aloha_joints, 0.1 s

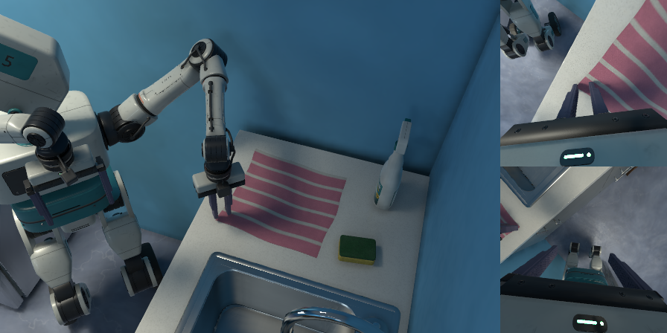R joints 153 -9 -119 57 -20 102 -125, 369 57 1158, 0 0 -100, 0 -100 0, 128. L joints -7 125 8 111 123 -79 18, 370 398 940, 0 0 -100, 8 100 0, 27. Torso joints 247. Camera 1134 122 2069, -59 28 -76, 43 90 0
[-0.115, 2.176, 0.147, 1.938, 2.140, -1.375, 0.312, 0.21, 2.668, -0.149, -2.077, 0.991, -0.349, 1.772, -2.178, 1.00, 0.247]

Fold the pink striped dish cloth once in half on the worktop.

[-0.119, 2.170, 0.142, 1.946, 2.130, -1.363, 0.315, 0.21, 2.668, -0.148, -2.077, 0.992, -0.349, 1.772, -2.178, 1.00, 0.247]
